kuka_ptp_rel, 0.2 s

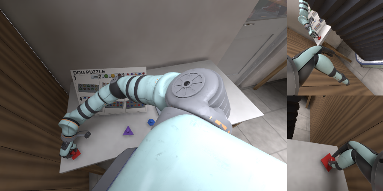R joints 58 20 -87 64 -88 41 110, 407 30 794, 0 0 -100, -11 99 0, 4, tips 12 27 104, 13 51 105, 5 36 59. L joints -56 59 -10 121 92 -26 -67, 68 331 815, 0 0 -100, -62 79 0, 81, tips 13 10 103, 18 -89 104, 3 -90 105. Torso joints 353. Base. Head -55 52. Camera 50 -60 1475, 33 -50 -80, -82 -57 3

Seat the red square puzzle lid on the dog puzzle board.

R: PTP_REL {A1 0.21, A2 0.24, A3 -0.10, A4 0.55, A5 -0.18, A6 -0.07, A7 0.56}
R: GRIP(0.0)
R: SET_thumb({thumb_x 0.9, thumb_y 0.1, thumb_z 0.5})
R: SET_middle({middle_x 0.0, middle_y 0.0, middle_z -1.2})
